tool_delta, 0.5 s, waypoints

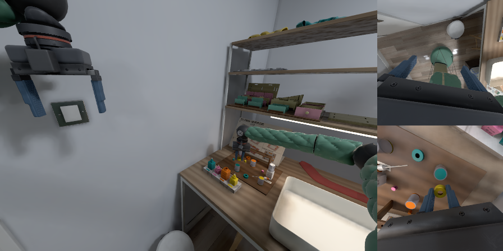R 361 537 758, 0 100 1, -97 0 23, 28. L -269 67 284, 0 100 0, 96 0 27, 110. Base. Camera 630, 0 35 94, 100 0 0

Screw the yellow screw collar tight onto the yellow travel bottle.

R625523457500501430490 L500500500500500500500 B500500500
